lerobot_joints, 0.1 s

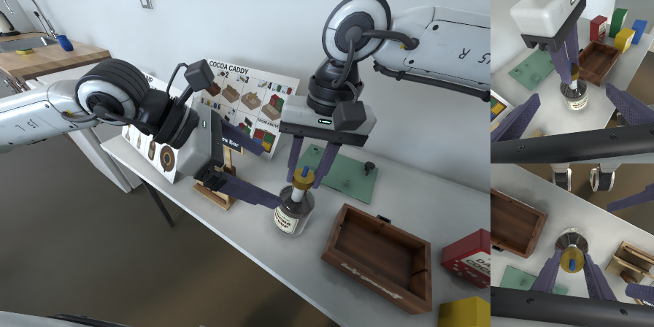R joints 105 24 -88 99 -75 96 -96, 421 -64 197, 0 0 -100, 14 99 0, 42. L joints 84 54 -71 130 -87 54 4, 396 18 228, 23 -72 -66, -95 -30 0, 128. Torso joints 318. Camera 151 14 491, 70 12 -70, 17 -99 0
{"right_j1.pos": 105.0, "right_j2.pos": 23.9, "right_j3.pos": -87.6, "right_j4.pos": 98.7, "right_j5.pos": -74.9, "right_j6.pos": 96.2, "right_j7.pos": -95.8, "right_grip.pos": 33, "left_j1.pos": 83.6, "left_j2.pos": 54.2, "left_j3.pos": -70.8, "left_j4.pos": 129.9, "left_j5.pos": -86.8, "left_j6.pos": 54.3, "left_j7.pos": 3.9, "left_grip.pos": 100, "t1.pos": 318.4}

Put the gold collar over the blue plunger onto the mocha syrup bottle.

{"right_j1.pos": 104.7, "right_j2.pos": 24.0, "right_j3.pos": -87.8, "right_j4.pos": 98.7, "right_j5.pos": -75.2, "right_j6.pos": 96.0, "right_j7.pos": -96.0, "right_grip.pos": 25, "left_j1.pos": 83.6, "left_j2.pos": 54.2, "left_j3.pos": -70.8, "left_j4.pos": 129.8, "left_j5.pos": -86.8, "left_j6.pos": 54.3, "left_j7.pos": 3.9, "left_grip.pos": 100, "t1.pos": 318.4}
